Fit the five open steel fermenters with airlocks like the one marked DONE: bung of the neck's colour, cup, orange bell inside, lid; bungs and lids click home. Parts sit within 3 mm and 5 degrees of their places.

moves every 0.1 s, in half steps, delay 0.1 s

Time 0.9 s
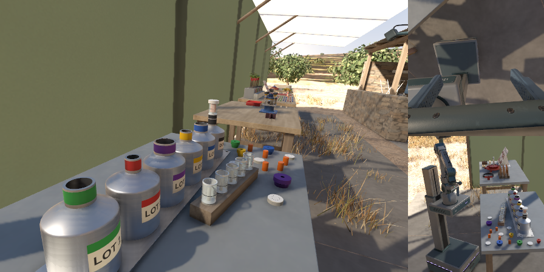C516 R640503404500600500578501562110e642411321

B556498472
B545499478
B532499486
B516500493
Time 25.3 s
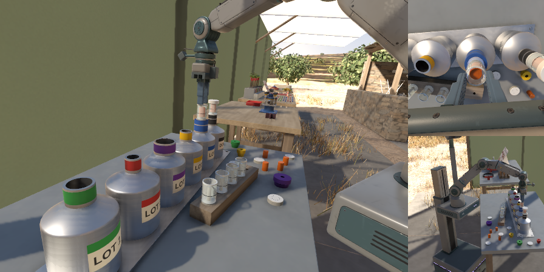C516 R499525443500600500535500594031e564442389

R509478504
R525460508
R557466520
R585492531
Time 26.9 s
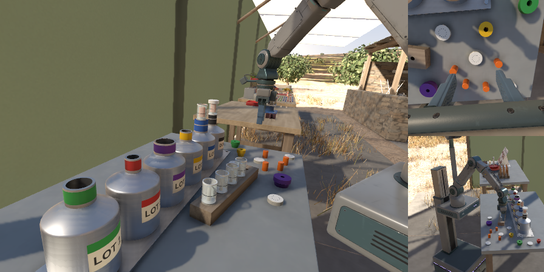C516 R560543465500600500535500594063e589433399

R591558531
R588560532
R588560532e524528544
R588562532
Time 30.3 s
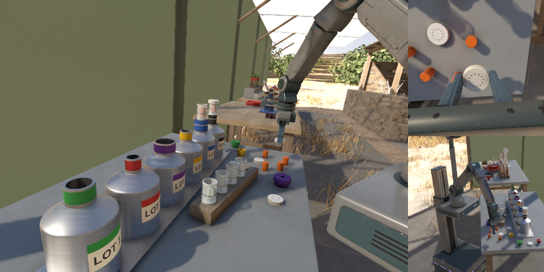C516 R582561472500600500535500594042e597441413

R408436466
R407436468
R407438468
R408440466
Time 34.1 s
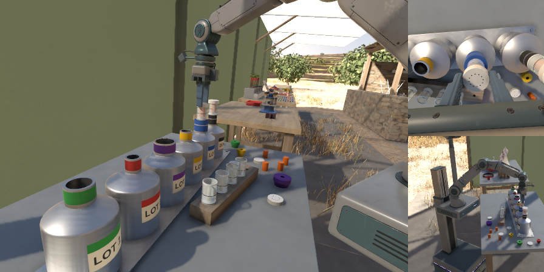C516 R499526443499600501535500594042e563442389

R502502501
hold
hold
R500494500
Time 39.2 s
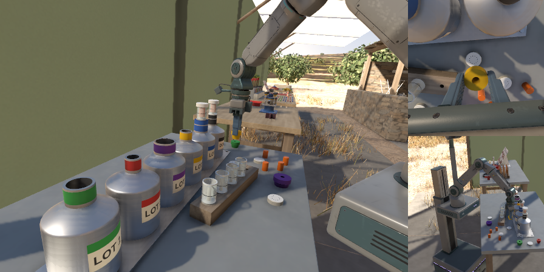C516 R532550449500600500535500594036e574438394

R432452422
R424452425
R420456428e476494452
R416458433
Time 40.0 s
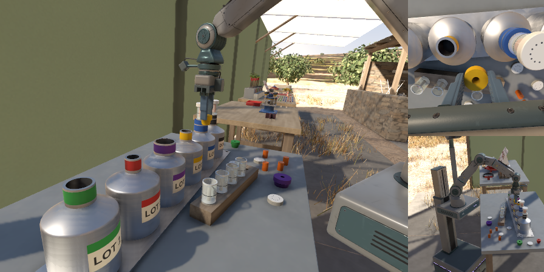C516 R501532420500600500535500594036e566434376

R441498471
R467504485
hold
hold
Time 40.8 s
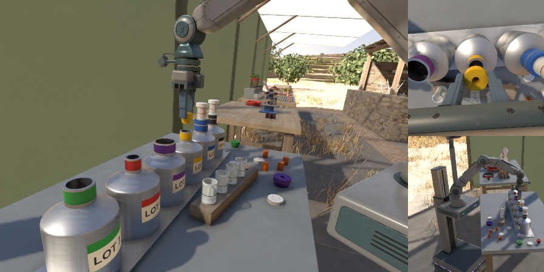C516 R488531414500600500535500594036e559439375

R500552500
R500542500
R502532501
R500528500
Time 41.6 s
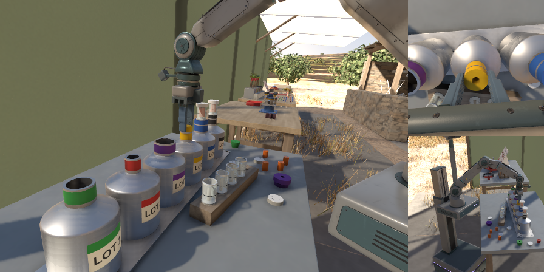C516 R488541414499600500535500594036e556443376

hold
hold
R500538500
R500540500
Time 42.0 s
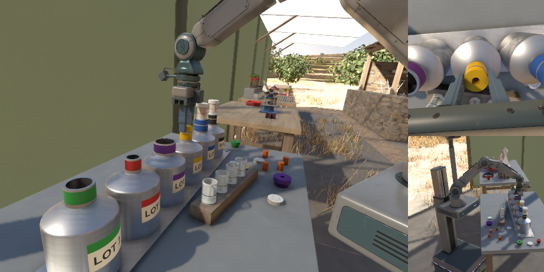C516 R488542414499600501535500594036e556443376

hold
hold
hold
R500522500
R500508500
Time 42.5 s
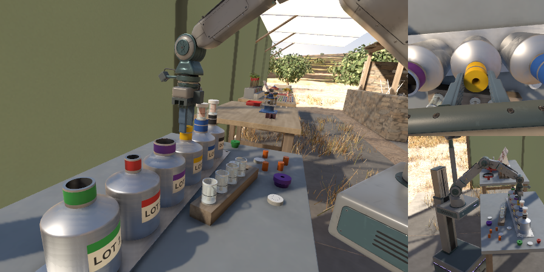C516 R488542414499600500535500594036e556443376

R501502498
R501496498
hold
hold
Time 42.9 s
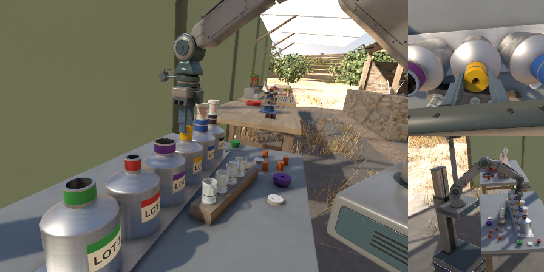C516 R488542414500600500535500594036e556443376

R500498500500500500500
hold
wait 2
R501500498500500500517
hold
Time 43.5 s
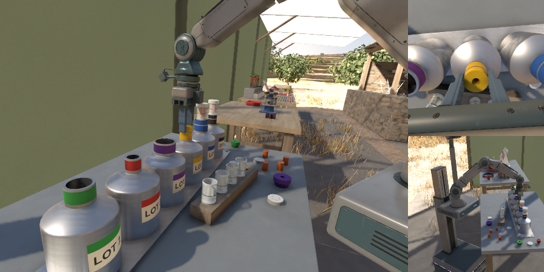C516 R488542414499600500535500594041e556443376

R502498501
R502478501
R507454498501498498500
R536452495501492498500
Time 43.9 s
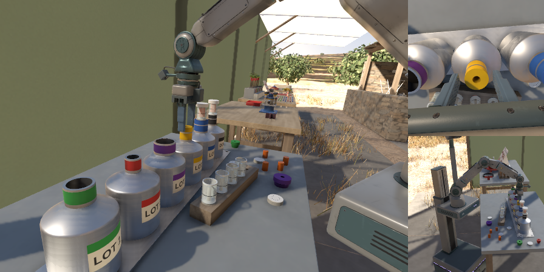C516 R488539414500600500535500594053e557442376

R572470491500482500500
R598500491500476500500
R605522489500472500503
R603540489500470500500
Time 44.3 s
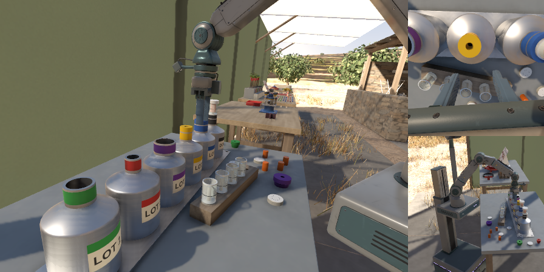C516 R503535412500600500523500597053e567433374

R601546490498470499500
R596550490499472497500
R590556490501472498500
R572556491500476500500
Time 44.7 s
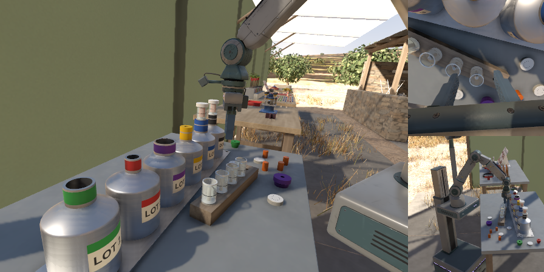C516 R523545410500600500503500600056e576427375

R552550494500484500500
R527532497500492500500
R511514500
hold
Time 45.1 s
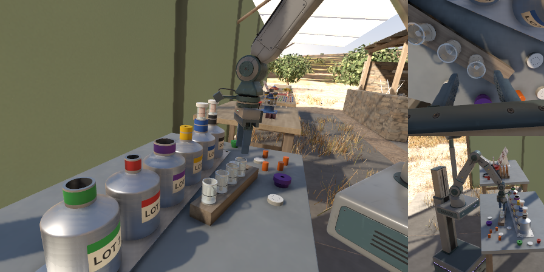C516 R532553409500600500492500600056e578426377

hold
hold
R500520500
R500540500
R500554500
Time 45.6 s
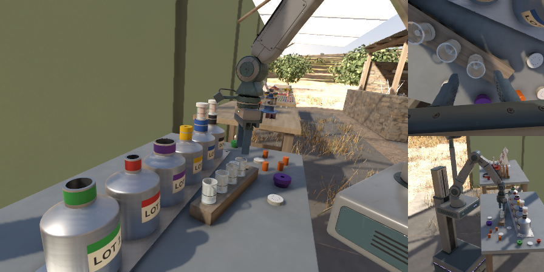C516 R532554409500600500492500600056e578427378

R499552502
R500544500
R500536500
R500520500
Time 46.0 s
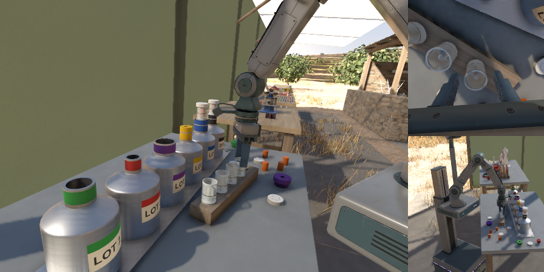C516 R532564409500600500492500600056e572432382

R500508500
R500500500
R500500500500500500475
hold
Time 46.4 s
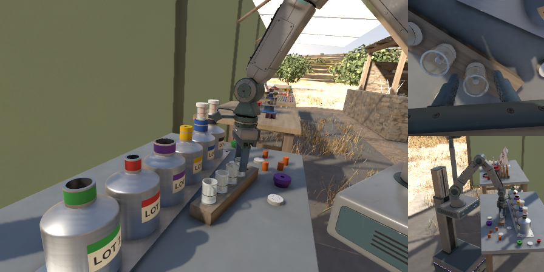C516 R532567409500600500492500600056e570434383

hold
hold
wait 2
R500472500
R500440500
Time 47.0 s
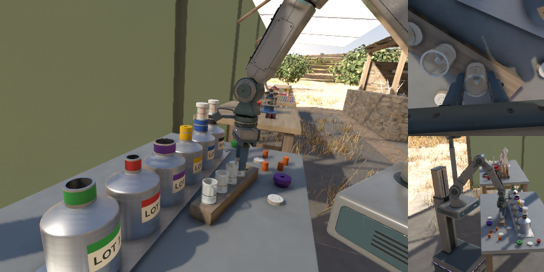C516 R532567409500600500492500600035e570434383

R494406500500502500500
R485394501500506500500
R462392505500514500500
R442400505498522499500
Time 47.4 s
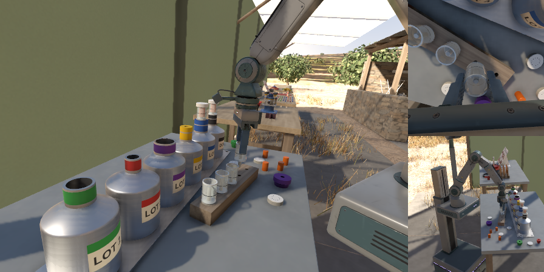C516 R531551409500600500494500600035e579426377

R424410509498526499500
R413418509500528500500
R408424510500526500500e464518488
R404432510500526500500
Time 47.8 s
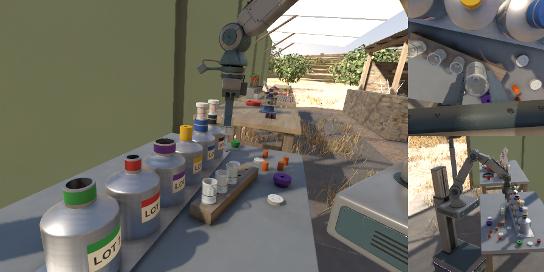C516 R517532411500600500511500599035e579425373

R399442512500526500500
R399454512502526501500
R415478510502520501500
R438502506500514500500
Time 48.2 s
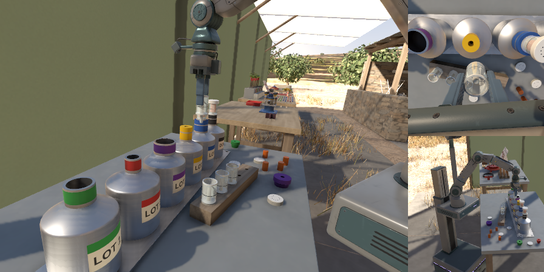C516 R497520413500600500529500596035e568431373

R466510504
hold
hold
hold
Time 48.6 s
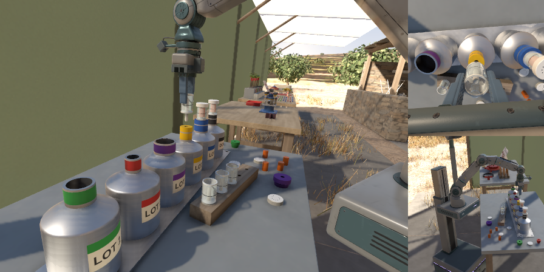C516 R488521414501600500535500594035e562437374

hold
hold
R499514502
R499530502
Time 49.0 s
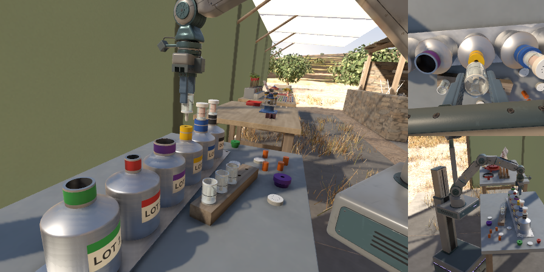C516 R488521414500600500535500594035e562437374

R499540502
R500540500
R502538501
R500534500
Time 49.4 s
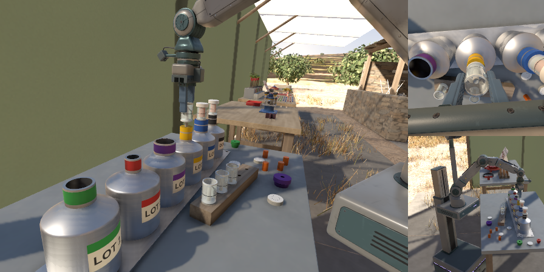C516 R488528414501600500535500594035e560439375

R500520500
hold
hold
R500500500
hold
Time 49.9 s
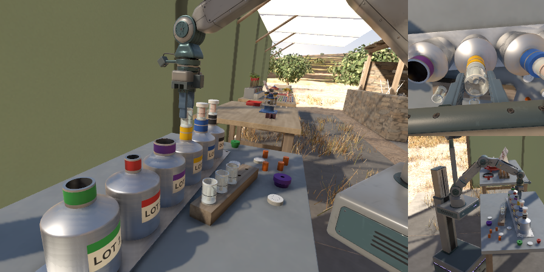C516 R488531414500600500535500594035e559440375

hold
hold
R500500500500500500516
hold
hold
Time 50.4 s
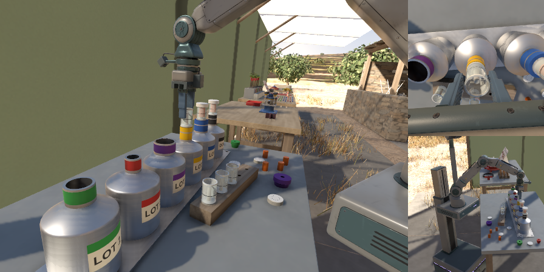C516 R488531414500600500535500594051e559440375

R500480500
R502452501
R516428513
R539422528
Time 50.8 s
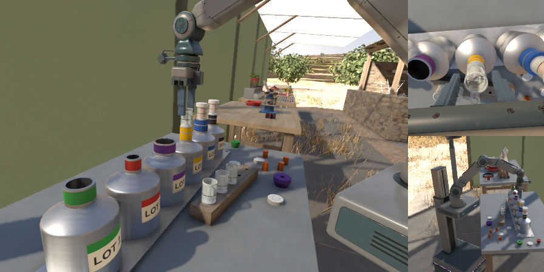C516 R488527414501600500535500594051e560439375

R565448549
R582484560
R590516567
R591530570
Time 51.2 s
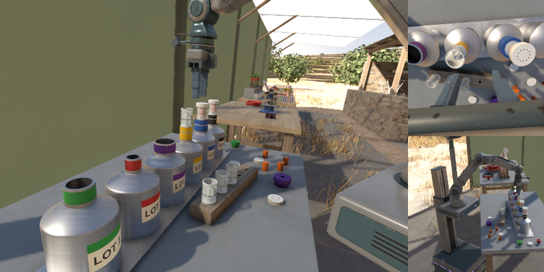C516 R499517422500600500535500594051e569432377

R590538567
R588542566
R585548563
R585550563500500500491
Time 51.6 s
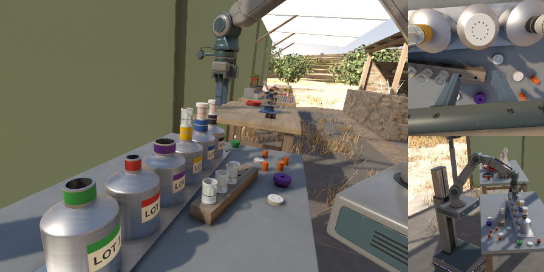C516 R517524436500600500535500594051e576430382

R585552563
R583554562
R581558562
R581558562
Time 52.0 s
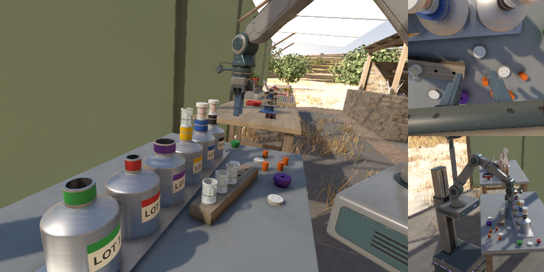C516 R534535449500600500535500594042e581431389

R581560562
R582562560
R580564559e513530550
R578564558
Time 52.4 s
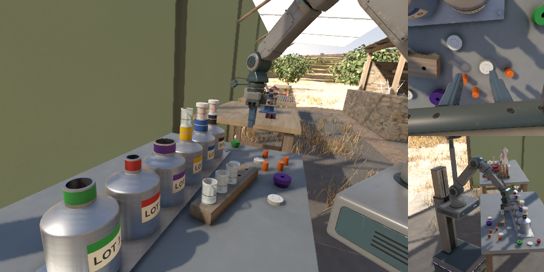C516 R550547461500600500535500594042e584435400

R575566557
R573568554
R562562545
R545554533
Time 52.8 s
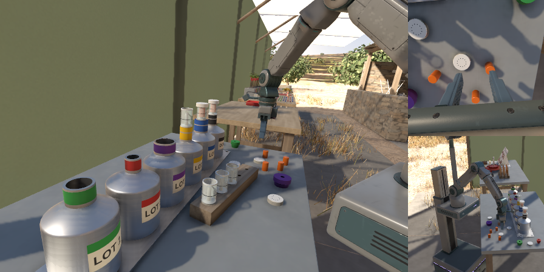C516 R566560472500600500535500594042e588443411

R523534518
hold
hold
R500498500
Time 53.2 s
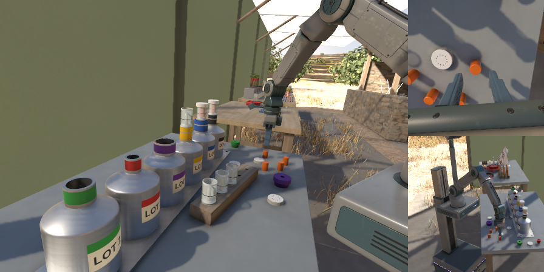C516 R572568477500600500535500594042e590448416

hold
R500508500
R500526500
R500542500
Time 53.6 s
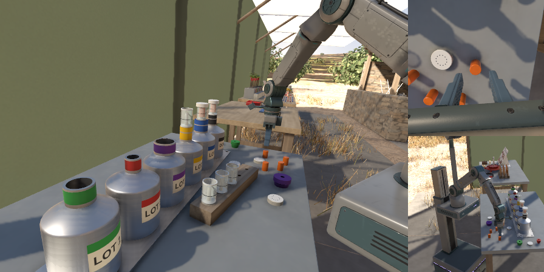C516 R572569477500600500535500594042e590448417

R500544500
R500534500
hold
hold
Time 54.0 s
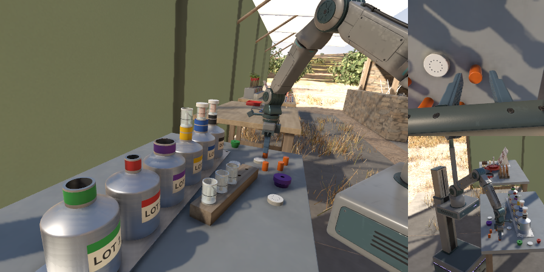C516 R572577477500600500535500594042e589453420

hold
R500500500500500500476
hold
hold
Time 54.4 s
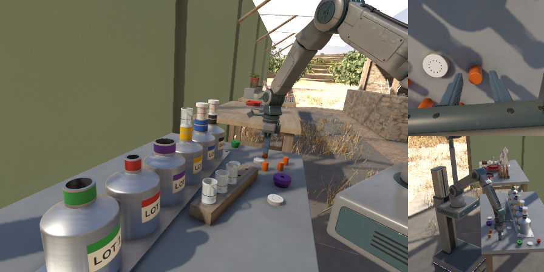C516 R572577477500600500535500594027e589453420

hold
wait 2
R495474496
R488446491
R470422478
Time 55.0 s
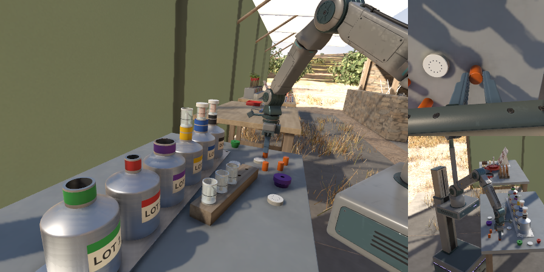C516 R572576477500600500535500594021e589452419

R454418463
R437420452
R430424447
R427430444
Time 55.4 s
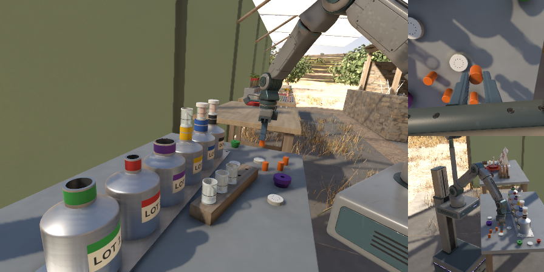C516 R563559470500600500535500594022e587442409

R425432443
R424434443
R423436444
R422438442
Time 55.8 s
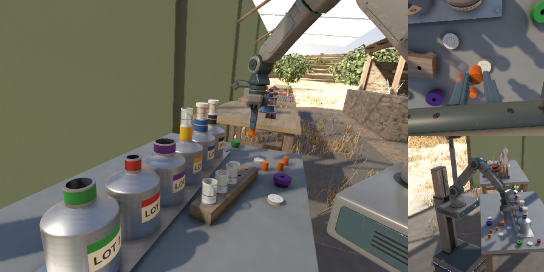C516 R548546459500600500535500594021e583435398

R422440442
R421442439e478484451
R421444439
R419446438
